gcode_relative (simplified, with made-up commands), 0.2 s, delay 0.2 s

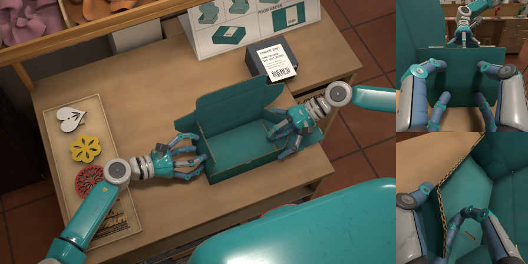R 411 -121 28, -3 85 -53, 100 4 -1, 126, tips 0 -61 122, 6 0 122, 0 84 117, -3 0 122. L 413 93 83, 3 -98 -19, -71 -16 69, 61, tips 0 38 123, 39 0 123, 0 -36 123, -39 0 123. Base. Camera -56 225 1168, 43 -13 -89, -33 -94 -2

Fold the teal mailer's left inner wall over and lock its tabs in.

T1 G91 G1 X0.0 Y0.0 Z0.0 A0.0 B0.0 C0.0 S117.1
T2 G91 G1 X0.3 Y0.2 Z0.5 A0.0 B0.0 C0.0 S69.8
T2 M100 (index) -1.0 0.0 0.1
